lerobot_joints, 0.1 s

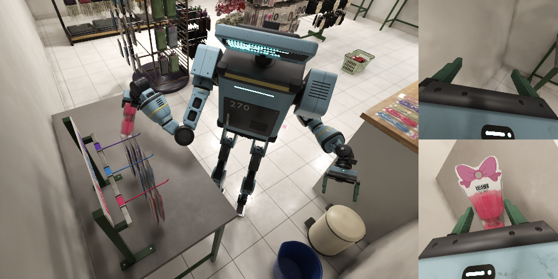R joints 58 -2 69 130 -55 -98 -136, 193 -619 206, -11 -52 -85, -52 76 -39, 69. L joints -26 6 49 129 -94 43 -66, 277 482 141, 96 -2 -28, -8 -98 -19, 110. Torso joints 489. Base. Camera 939 67 996, -64 -20 -74, -35 94 5
{"right_j1.pos": 57.8, "right_j2.pos": -1.7, "right_j3.pos": 68.6, "right_j4.pos": 130.4, "right_j5.pos": -55.2, "right_j6.pos": -98.3, "right_j7.pos": -136.2, "right_grip.pos": 63, "left_j1.pos": -26.5, "left_j2.pos": 5.6, "left_j3.pos": 49.3, "left_j4.pos": 128.5, "left_j5.pos": -94.3, "left_j6.pos": 42.7, "left_j7.pos": -65.5, "left_grip.pos": 100, "t1.pos": 488.8, "forward.pos": 0.0, "left.pos": 0.0, "turn_left.pos": 0.0}

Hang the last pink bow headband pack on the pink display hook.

{"right_j1.pos": 56.1, "right_j2.pos": -5.1, "right_j3.pos": 61.6, "right_j4.pos": 132.0, "right_j5.pos": -57.7, "right_j6.pos": -97.8, "right_j7.pos": -139.7, "right_grip.pos": 61, "left_j1.pos": -26.5, "left_j2.pos": 5.6, "left_j3.pos": 49.3, "left_j4.pos": 128.5, "left_j5.pos": -94.2, "left_j6.pos": 42.7, "left_j7.pos": -65.6, "left_grip.pos": 100, "t1.pos": 488.7, "forward.pos": -0.1, "left.pos": 0.0, "turn_left.pos": 0.0}
